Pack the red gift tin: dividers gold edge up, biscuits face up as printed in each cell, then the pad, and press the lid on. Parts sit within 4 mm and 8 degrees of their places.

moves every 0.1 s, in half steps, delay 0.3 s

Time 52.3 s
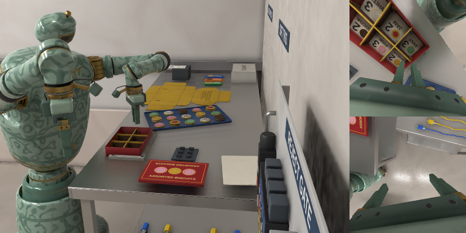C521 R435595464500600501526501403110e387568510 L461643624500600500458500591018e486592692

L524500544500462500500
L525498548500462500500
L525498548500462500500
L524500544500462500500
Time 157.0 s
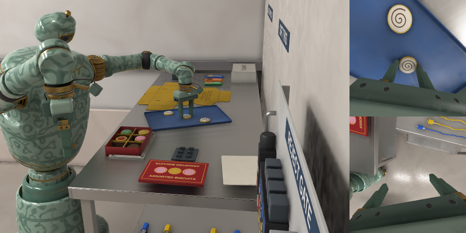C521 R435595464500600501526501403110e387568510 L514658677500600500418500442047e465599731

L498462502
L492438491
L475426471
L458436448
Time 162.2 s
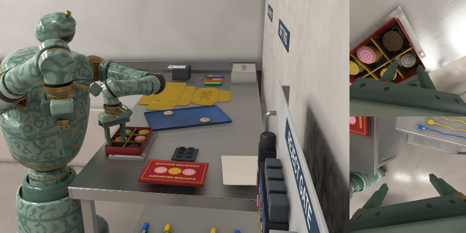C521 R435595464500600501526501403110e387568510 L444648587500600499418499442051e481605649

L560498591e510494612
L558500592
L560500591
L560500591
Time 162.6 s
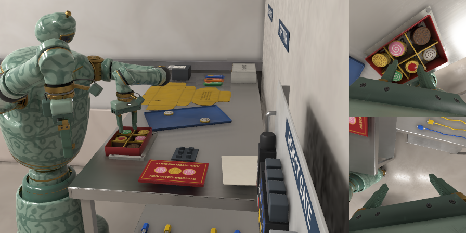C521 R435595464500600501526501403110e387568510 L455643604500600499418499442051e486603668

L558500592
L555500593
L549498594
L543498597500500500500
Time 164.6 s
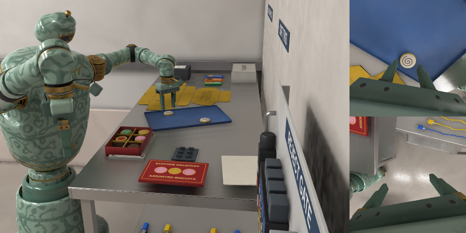C521 R435595464500600501526501403110e387568510 L493651691500600500418500443051e445592746

L500512500500498500503
L500526498
L500532498
L500526500
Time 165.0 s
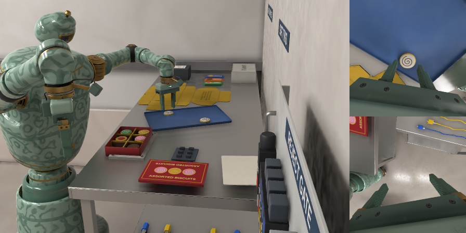C521 R435595464500600500526501403110e387568510 L493652691500600500418500443052e445592746

L500514500
hold
L498500500
hold
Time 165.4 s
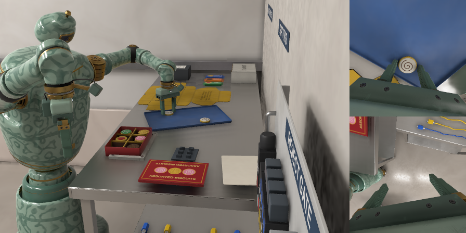C521 R435595464500600501526501403110e387568510 L493658691500600500419500442054e446593746

L498498500500500500497
hold
L500498500500500500497
hold
L500500502500500500497
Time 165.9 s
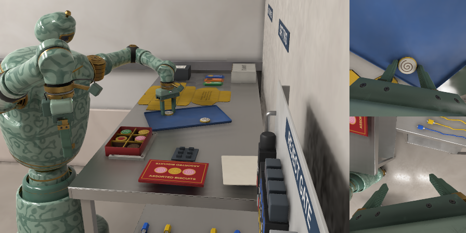C521 R435595464500600500526501403110e387568510 L493658691500600500419500442051e446593746

hold
L498496500
L498474500
L497450497
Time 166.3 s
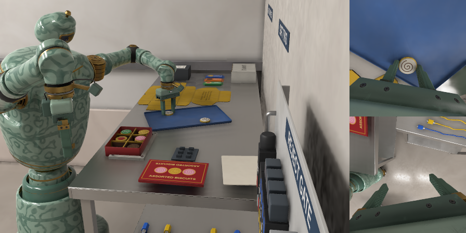C521 R435595464500600501526501403110e387568510 L493658691500600500419500442047e447593746

L491432477
L484428452500502500500
L480448425
L478476405
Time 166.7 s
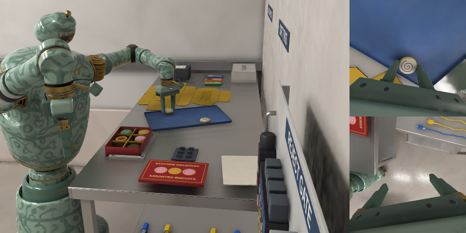C521 R435595464500600500526501403110e387568510 L493653690500600500419500442046e446592746

L477492394
L475498393e579516430
L473500393500500500500
L470498396
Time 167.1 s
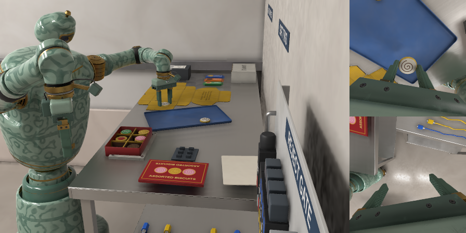C521 R435595464500600500526500403110e387568510 L489642676500600500418500442046e455594740

L464500399500500500500
L458500401
L452500402
L449500405
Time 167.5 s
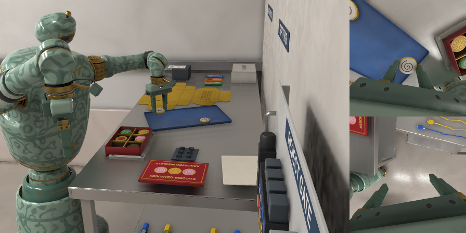C521 R435595464500600500526500403110e387568510 L483642652500600500418500442046e472598723

L444500410
L440500411
L438500411
L436500411
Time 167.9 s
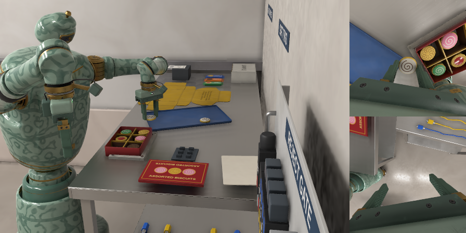C521 R435595464500600500526500403110e387568510 L473642631500600500418500442046e483600702

L437500413500500498500
L436500411
L440504411
L445510414
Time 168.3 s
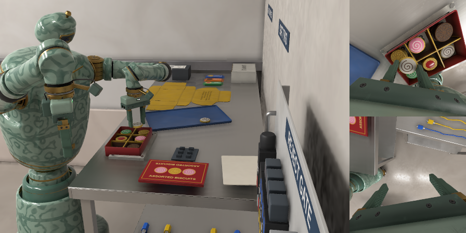C521 R435595464500600500526500403110e387568510 L460643612500600500418500442046e487602678

L458510427e473516422
L472510447
L486508472
L496506493
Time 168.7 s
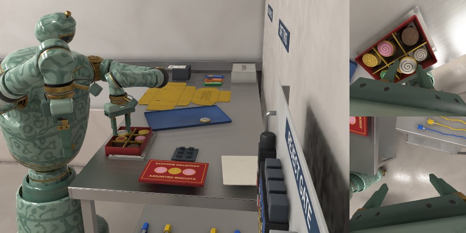C521 R435595464500600500526500403110e387568510 L447644593501600500419501442046e483602654

hold
L500500502
hold
hold
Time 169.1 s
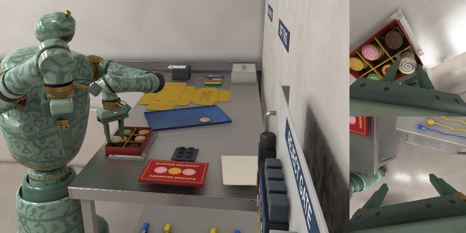C521 R435595464500600500526501403110e387568510 L443645586500600500419500442046e480605646

L500522500
L500542500
L500544500
L498536500
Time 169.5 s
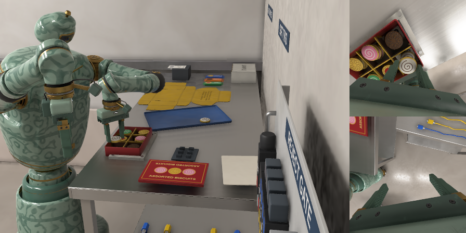C521 R435595464500600501526501403110e387568510 L443646586500600500418500442046e480605647

L498520500
hold
hold
L500498502500500500504
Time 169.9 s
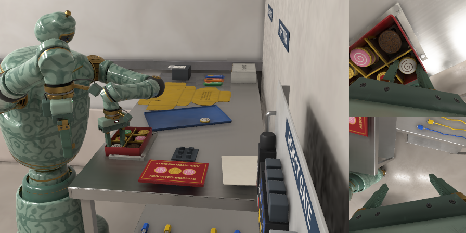C521 R435595464500600501526501403110e387568510 L443655586500600500418500442046e479610647

hold
L498494500
L498470500
L503446505
L528442527
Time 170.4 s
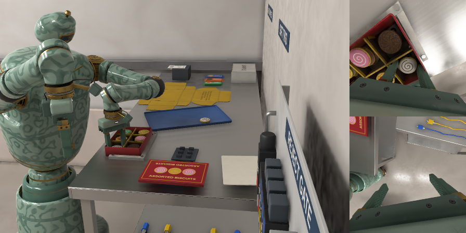C521 R435595464500600501526501403110e387568510 L443655586500600500419500442050e479611648

L556454550
L575474566
L581490571e522494595
L582498570
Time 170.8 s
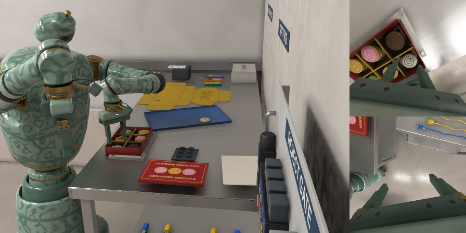C521 R435595464500600501526501403110e387568510 L445646588500600500418500442050e481605650

L582500570
L583498572500500500500
L583498572
L583500572500500500500
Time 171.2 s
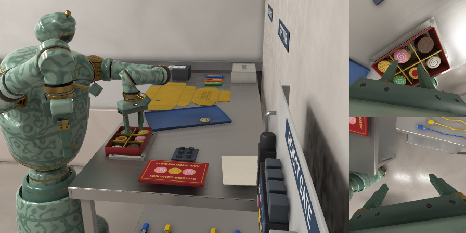C521 R435595464500600501526501403110e387568510 L463643602500600500418500442050e486602669

L583500572
L585498572
L584498570
L582500570
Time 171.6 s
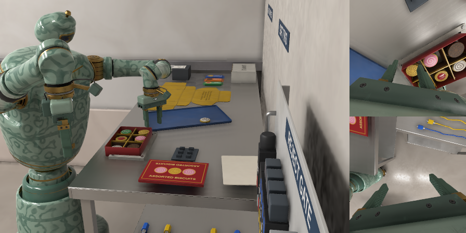C521 R435595464500600501526501403110e387568510 L481643617500600499418500442050e486600689

L582500570
L585498572
L585498572
L584500570500500498500
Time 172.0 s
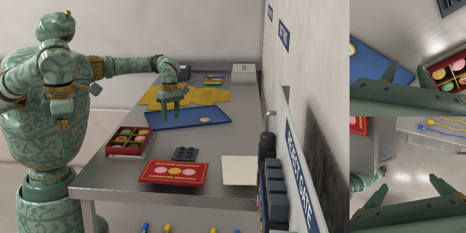C521 R435595464500600501526501403110e387568510 L499643633500600500418500442050e482597703

L584502570
L582514568
L577528563
L558532549
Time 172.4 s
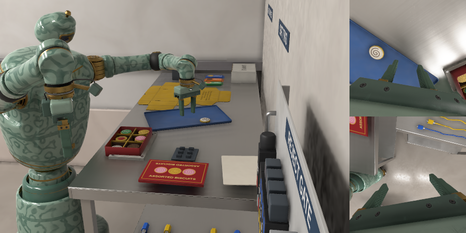C521 R435595464500600501526501403110e387568510 L517644648500600500418500442050e480595710

L540528532500500498500
L519518514
L505510503
hold
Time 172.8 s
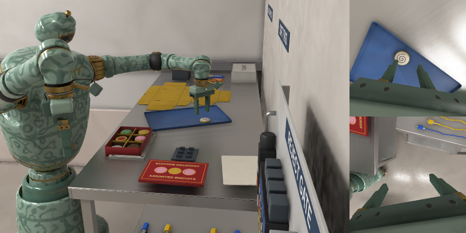C521 R435595464500600500526500403110e387568510 L532648660499600500418500442050e480596710

hold
hold
L498514500500500500504
L498528500
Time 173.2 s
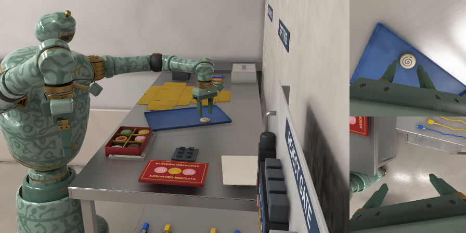C521 R435595464500600500526501403110e387568510 L536652663500600500418500443050e480597710

L500532500
L500526500
L498516500
hold
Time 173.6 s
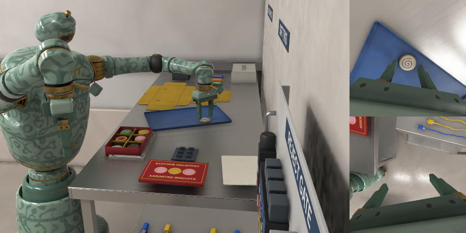C521 R435595464500600501526501403110e387568510 L536656663500600500418500443054e480599710

hold
hold
L498498500500500500497
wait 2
L500500500500500500497
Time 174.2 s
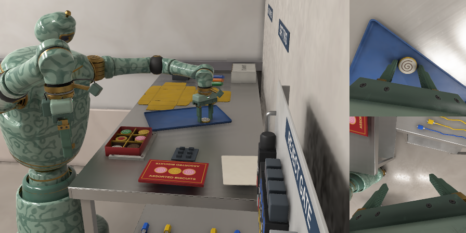C521 R435595464500600500526501403110e387568510 L535658663500600500418500443054e480600710

hold
L500498500500500500497
L498498500
L498498500500500500497
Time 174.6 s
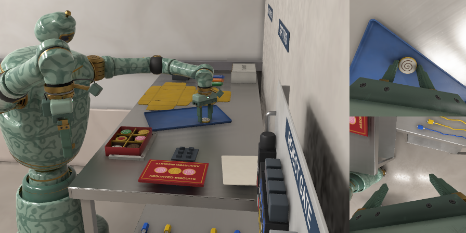C521 R435595464500600501526501403110e387568510 L535658663500600500418500442048e480600710

hold
hold
L500486500
L498462500
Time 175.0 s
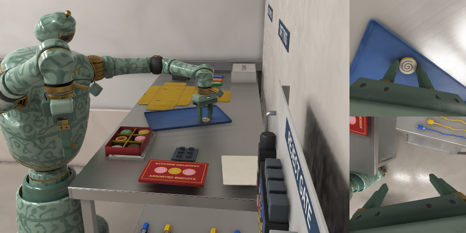C521 R435595464500600501526501403110e387568510 L535658663500600500418500442046e480600710

L489438494
L473426481
L453436463
L433462447
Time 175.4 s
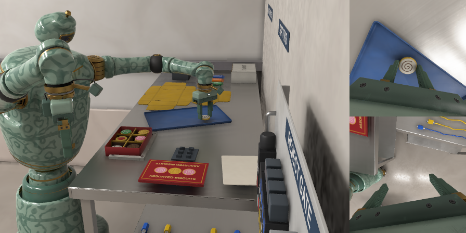C521 R435595464500600501526501403110e387568510 L535653663500600500418500442046e480599710

L424484439
L419496436
L419500436
L419500436500500502500
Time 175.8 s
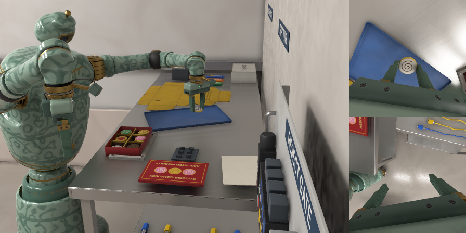C521 R435595464500600501526501403110e387568510 L525642654501600500418500442046e479594711

L418500434
L420502433
L418502434
L418500434e517516447
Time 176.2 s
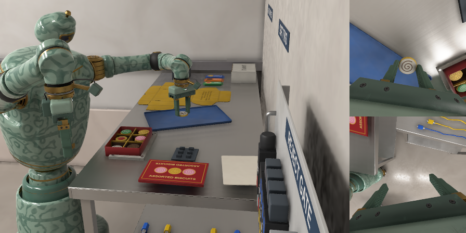C521 R435595464500600501526501403110e387568510 L508642640501600500418501442046e481595708

L418500434
L420500433
L421500435500500500500
L419500436
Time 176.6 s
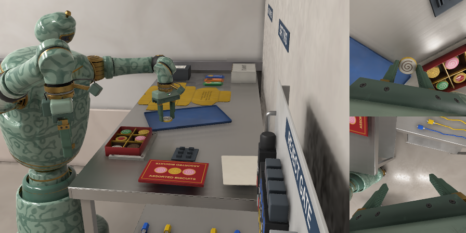C521 R435595464500600501526501403110e387568510 L491642626500600500418500442046e484597699

L421500435
L420500433
L421500435
L421500435
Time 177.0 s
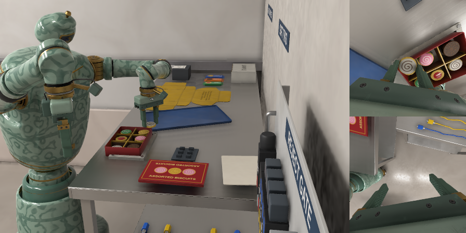C521 R435595464500600500526500403110e387568510 L473642611500600500418500442046e487599684

L423502435500500500500e482514406
L423508435e476518407
L431510443e475516421
L448510458
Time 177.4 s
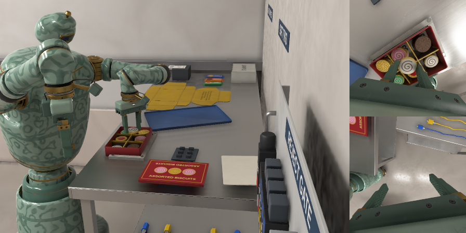C521 R435595464500600500526500403110e387568510 L457643597500600500419500442046e486601665

L470508476
L488506490
L498504498
hold
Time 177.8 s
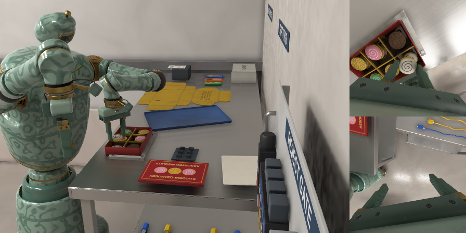C521 R435595464500600501526501403110e387568510 L443645586500600500418500442046e481604648

hold
hold
L500516502
L500530502
L500532502
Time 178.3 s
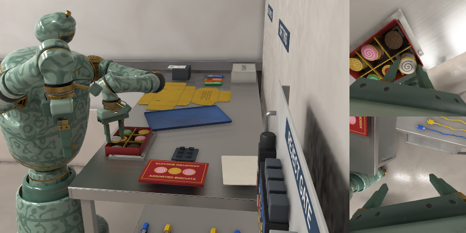C521 R435595464500600501526501403110e387568510 L443646586500600500418500442046e480605647

L500524500
L498514500
hold
hold
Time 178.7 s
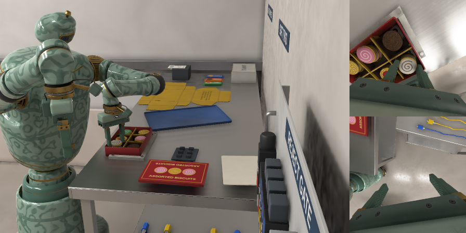C521 R435595464500600501526501403110e387568510 L443651586500600500418500442046e480608647

hold
L500498500500500500505
hold
hold
hold
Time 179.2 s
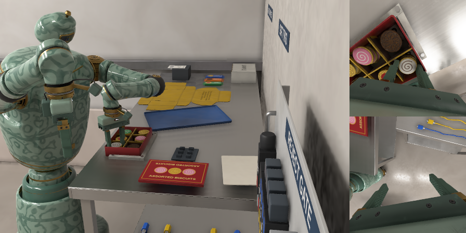C521 R435595464500600501526501403110e387568510 L443652586500600500418500442046e480609648

L498490502
L498472502
L498456500
L498446500
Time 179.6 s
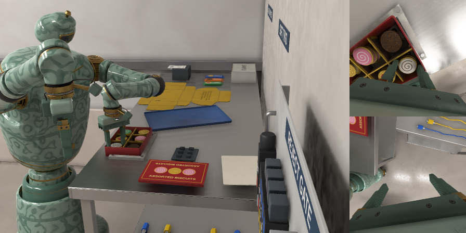C521 R435595464500600501526501403110e387568510 L443652586500600500418500442051e480609648

L498438500
L500434500
L498448502
L498474502
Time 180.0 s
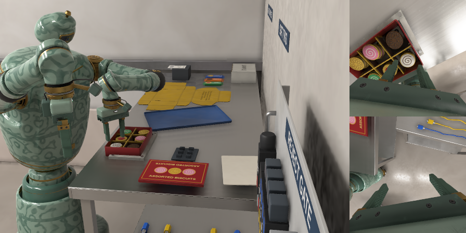C521 R435595464500600501526501403110e387568510 L443643586500600500418500442051e480603647

hold
hold
hold
B501498501
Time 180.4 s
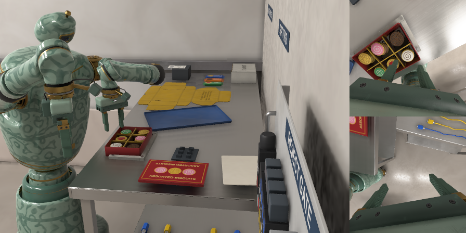C521 R435595464500600501526501403110e387568510 L443634586500600500418500442051e480596646

B502492506
B504483512
B507474518
B509465524
B512457530
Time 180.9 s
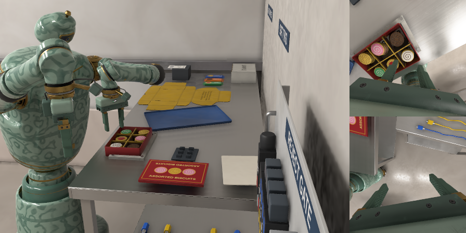C521 R436595464500600500526500403110e387568509 L443634585500600500419500442051e480596645

B514451535
B516445539
B517440542
B518436545
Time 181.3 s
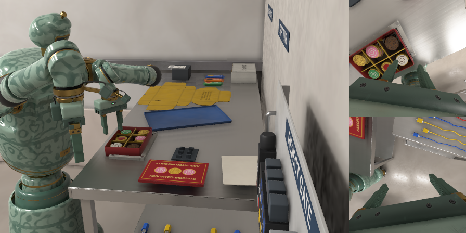C521 R444595456500600500533500405110e392568498 L443634578500600500423500436051e476596640

B519434547
B520432548
B520432548
B520433547
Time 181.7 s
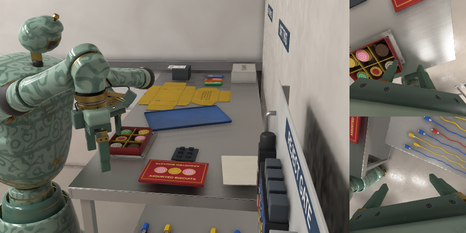C521 R460595443500600500544500410110e404568479 L444634564500600500431500427051e469596630

B519436545
B517439543
B516443540
B514449536
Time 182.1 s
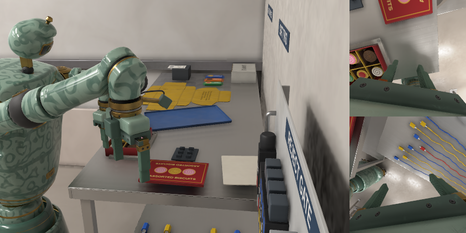C521 R480595431500600501556501417110e420568458 L448634548500600500442500418051e463596617

B512456531
B510463526
B508472520
B505481513
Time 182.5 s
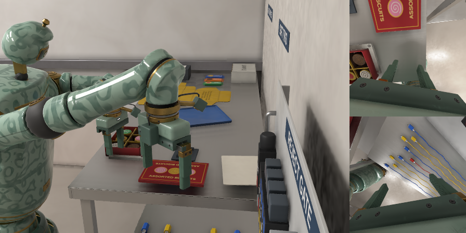C521 R499595423500600501566501425110e435568443 L452634535500600500453500412051e459596606

B503490507
hold
hold
hold
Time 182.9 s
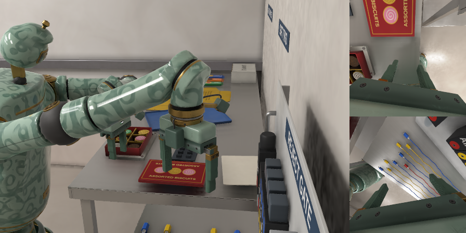C521 R509595419499600501570501429110e444568436 L455634529500600500458500409051e458596600

hold
hold
hold
hold
